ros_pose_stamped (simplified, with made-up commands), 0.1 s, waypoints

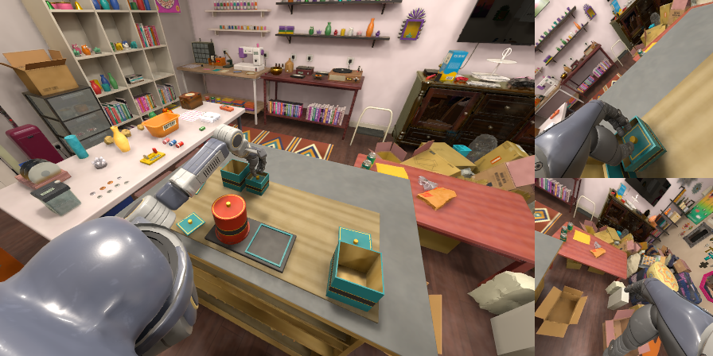R 560 -403 382, 0 0 -100, 97 -25 0, 96, tips 15 -12 123, 21 106 124, 4 106 125, -13 107 122, -28 104 102. L 583 442 99, 3 1 -100, -100 -5 -3, 16, tips 15 -30 124, 24 -61 126, 6 -60 125, -10 -41 58, -22 -40 52. Base. Head 36 40. Camera 103 50 587, 62 45 -64, 58 -81 0
right_pose: {position: {x: 0.5598, y: -0.4028, z: 0.3824}, orientation: {x: -0.790, y: -0.614, z: 0.001, w: 0.003}}
right_gripper: {position: 0.0960}
right_thumb: {thumb_x: 0.0150, thumb_y: -0.0120, thumb_z: 0.1231}
right_index: {index_x: 0.0211, index_y: 0.1056, index_z: 0.1242}
right_middle: {middle_x: 0.0040, middle_y: 0.1063, middle_z: 0.1253}
right_ring: {ring_x: -0.0125, ring_y: 0.1067, ring_z: 0.1216}
right_little: {little_x: -0.0281, little_y: 0.1044, little_z: 0.1022}
left_pose: {position: {x: 0.5832, y: 0.4424, z: 0.0992}, orientation: {x: -0.726, y: 0.688, z: -0.008, w: 0.013}}
left_gripper: {position: 0.0160}
left_thumb: {thumb_x: 0.0149, thumb_y: -0.0298, thumb_z: 0.1244}
left_index: {index_x: 0.0245, index_y: -0.0611, index_z: 0.1258}
left_middle: {middle_x: 0.0058, middle_y: -0.0605, middle_z: 0.1254}
left_ring: {ring_x: -0.0101, ring_y: -0.0414, ring_z: 0.0576}
left_little: {little_x: -0.0218, little_y: -0.0403, little_z: 0.0521}
base: {forward: 0.0000, left: 0.0000, turn_left: 0.000}
head: {pan: 0.621, tilt: 0.697}

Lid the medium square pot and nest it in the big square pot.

right_pose: {position: {x: 0.5597, y: -0.4030, z: 0.3823}, orientation: {x: -0.790, y: -0.614, z: 0.001, w: 0.003}}
left_pose: {position: {x: 0.5831, y: 0.4420, z: 0.1030}, orientation: {x: -0.726, y: 0.688, z: -0.008, w: 0.012}}
left_gripper: {position: 0.0143}
left_thumb: {thumb_x: 0.0148, thumb_y: -0.0323, thumb_z: 0.1244}
left_index: {index_x: 0.0235, index_y: -0.0611, index_z: 0.1258}
left_middle: {middle_x: 0.0058, middle_y: -0.0610, middle_z: 0.1254}
left_ring: {ring_x: -0.0102, ring_y: -0.0405, ring_z: 0.0623}
left_little: {little_x: -0.0209, little_y: -0.0393, little_z: 0.0561}
base: {forward: 0.0000, left: 0.0001, turn_left: 0.000}
head: {pan: 0.618, tilt: 0.697}
